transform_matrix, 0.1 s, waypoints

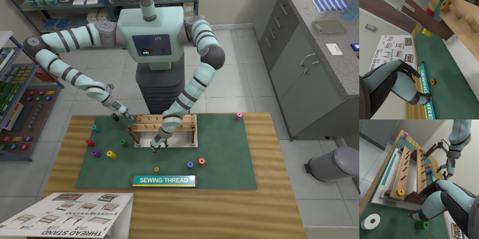R 389 -160 154, 0 0 -100, 49 87 0, 20, tips 13 17 105, 13 62 105, 5 36 62. L 579 41 140, 26 14 -96, -42 91 2, 31, tips 13 -10 104, 12 -69 105, 5 -37 63. Base. Camera 830 178 913, -48 -5 -88, -1 100 -5
right matrix: -0.873 0.488 0.003 0.389 0.488 0.873 -0.001 -0.160 -0.003 0.001 -1.000 0.154; gripper: 0.020; thumb: 0.013 0.017 0.105; index: 0.013 0.062 0.105; middle: 0.005 0.036 0.062
left matrix: -0.870 -0.420 0.259 0.579 -0.396 0.907 0.141 0.041 -0.294 0.021 -0.956 0.140; gripper: 0.031; thumb: 0.013 -0.010 0.104; index: 0.012 -0.069 0.105; middle: 0.005 -0.037 0.063
base: 0.000 0.000 0.000

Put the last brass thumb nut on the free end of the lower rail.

right matrix: -0.872 0.489 0.004 0.389 0.489 0.872 -0.003 -0.159 -0.005 0.000 -1.000 0.154; gripper: 0.021; index: 0.013 0.063 0.106
left matrix: -0.804 -0.486 0.344 0.635 -0.447 0.874 0.191 0.011 -0.393 0.000 -0.919 0.103; gripper: 0.030; index: 0.012 -0.068 0.105
